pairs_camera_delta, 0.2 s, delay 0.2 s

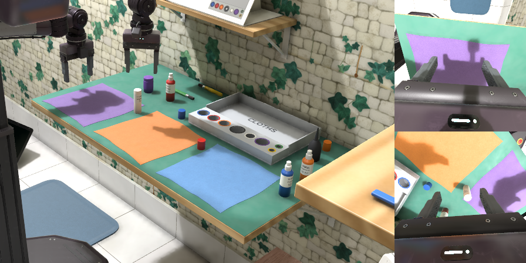R -174 -197 1747, -5 88 47, -100 -5 -2, 75. L -418 -198 1958, -5 88 47, 71 -30 64, 87. Base. Camera 852, 5 -88 -48

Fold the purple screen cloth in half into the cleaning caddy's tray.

R: position x=-38 y=+5 z=+22 rotation rx=+1.0 ry=-13.9 rz=-7.3 grip=-9 | L: position x=+0 y=+1 z=+2 rotation rx=+0.0 ry=-0.1 rz=+0.1 grip=-6 | base forward=+0 left=+0 turn_left=+0.0
